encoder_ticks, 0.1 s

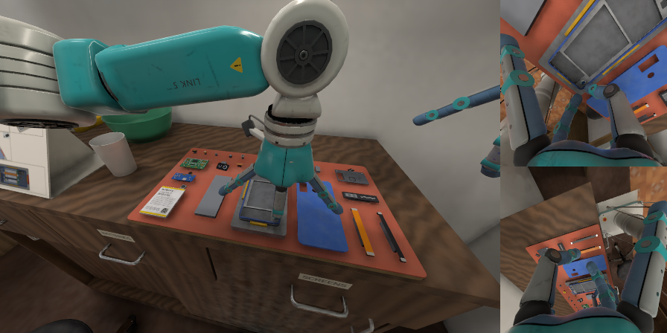R joints 67 62 -63 126 87 -91 -41, 362 -218 186, 1 1 -100, -46 89 0, 16, tips 0 -15 123, 96 0 109, 0 15 123, -96 0 109. L joints 58 17 -66 100 -120 98 87, 355 14 70, 0 -1 -100, 100 2 0, 10, tips 0 12 123, 96 0 108, 0 -12 123, -93 0 111. Torso joints 608. Base. Camera 161 19 292, 78 18 -60, 22 -98 0
2815,2749,1335,3480,3033,1015,1587,16,0,-15,123,96,0,109,0,15,123,-96,0,109,2708,2243,1302,3184,686,3168,3040,10,0,12,123,96,0,108,0,-12,123,-93,0,111,608,0,0,2048

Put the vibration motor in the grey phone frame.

2815,2749,1335,3480,3033,1015,1587,16,0,-15,123,97,0,109,0,14,124,-97,0,109,2699,2254,1297,3172,679,3151,3020,10,0,12,123,97,0,108,0,-12,123,-96,0,108,608,0,0,2048
